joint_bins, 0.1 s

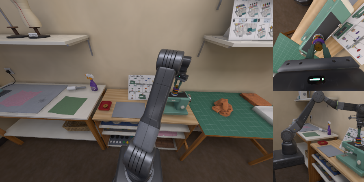R joints 24 47 50 0 83 -160, 613 -314 309, 0 0 -100, 69 72 0, 27. Torso joints 482. Base. Camera -82 4 776, 79 5 -62, 7 -100 0

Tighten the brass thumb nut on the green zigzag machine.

128 128 128 128 128 139 1 128 128 128 128
